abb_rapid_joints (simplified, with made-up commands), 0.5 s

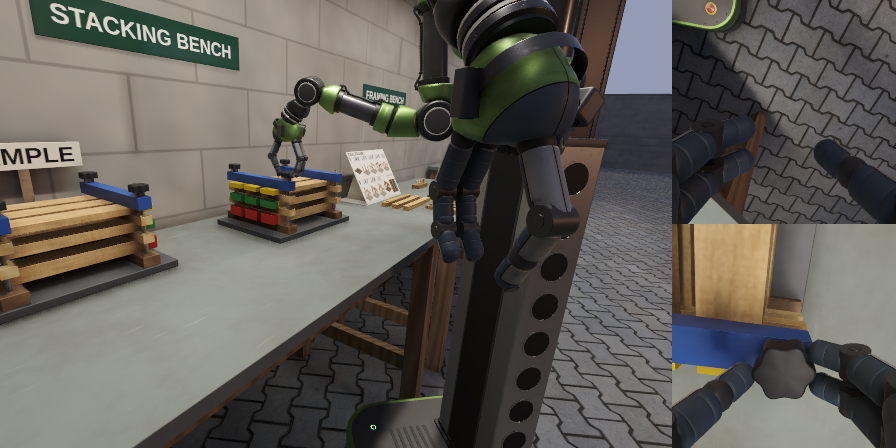R joints 17 -14 122 -11 -69 -163, 410 -340 208, 0 0 -100, -83 55 0, 34, tips 0 -27 146, 12 24 147, -12 23 146. L joints 40 -11 127 -32 -91 -133, 296 477 258, 0 0 -100, -9 100 0, 37, tips 0 28 145, 12 -26 146, -12 -27 147. Torso joints 816. Base. Camera 460 709 354, -18 -94 -28, -98 18 4
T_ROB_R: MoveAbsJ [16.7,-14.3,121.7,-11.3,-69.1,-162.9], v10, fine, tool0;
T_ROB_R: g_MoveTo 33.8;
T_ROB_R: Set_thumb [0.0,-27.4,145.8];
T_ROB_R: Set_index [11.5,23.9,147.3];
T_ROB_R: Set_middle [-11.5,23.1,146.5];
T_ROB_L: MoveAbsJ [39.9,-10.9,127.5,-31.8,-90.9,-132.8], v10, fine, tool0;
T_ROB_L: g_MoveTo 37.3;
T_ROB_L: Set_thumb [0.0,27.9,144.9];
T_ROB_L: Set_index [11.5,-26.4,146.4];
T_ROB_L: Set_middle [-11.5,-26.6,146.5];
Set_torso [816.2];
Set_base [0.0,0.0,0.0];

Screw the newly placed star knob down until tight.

T_ROB_R: MoveAbsJ [9.8,-9.3,117.3,-35.6,-89.0,-120.1], v200, fine, tool0;
T_ROB_R: g_MoveTo 15.4;
T_ROB_R: Set_thumb [0.0,-5.5,137.9];
T_ROB_R: Set_index [11.5,6.4,141.5];
T_ROB_R: Set_middle [-11.5,5.4,141.1];
T_ROB_L: MoveAbsJ [39.9,-11.0,127.6,-31.8,-90.8,-132.9], v10, fine, tool0;
T_ROB_L: g_MoveTo 37.5;
T_ROB_L: Set_thumb [0.0,28.0,144.9];
T_ROB_L: Set_index [11.5,-25.9,146.4];
T_ROB_L: Set_middle [-11.5,-26.1,146.4];
Set_base [0.1,0.0,0.0];
